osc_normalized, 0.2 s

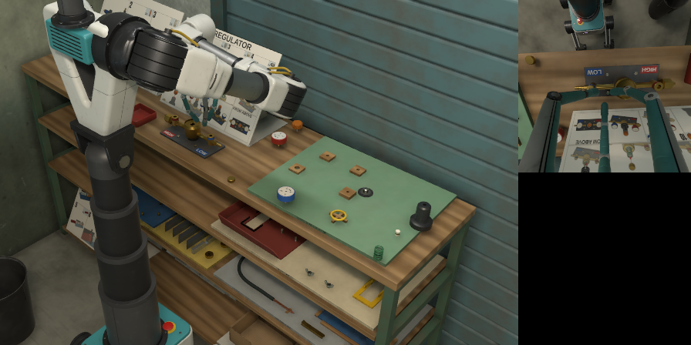R 426 87 945, 0 0 -100, 58 82 0, 25, tips 0 -19 199, 17 10 199, -17 9 199. Base. Camera -760 -1120 1971, 62 52 -59, 64 -77 1

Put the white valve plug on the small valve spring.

[0.003, -0.300, -0.001, 0.010, -0.005, 0.014, 0.71, 0.000, 0.000, 0.000, 0.000, 0.000, 0.000, 0.000, 0.000, 0.000, 0.000, 0.000, 0.000]
